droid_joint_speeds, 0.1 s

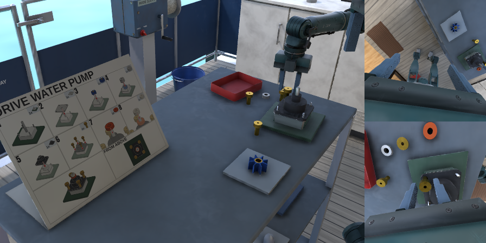R joints 59 76 -58 109 -96 94 153, 401 -392 962, -1 0 -100, -84 54 0, 38. L joints 120 18 -82 68 -68 115 -123, 472 89 1267, 0 0 -100, 0 -100 0, 110. Torso joints 414. Base. Camera 860 672 1510, -8 -85 -53, -100 9 1

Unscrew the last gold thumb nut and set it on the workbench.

[0.00, 0.00, 0.00, 0.00, 0.00, 0.00, 0.00, 1.00, 0.00, 0.00, 0.00, 0.00, 0.00, 0.00, 0.00, 0.00, 0.000, 0.000, 0.000, 0.00]
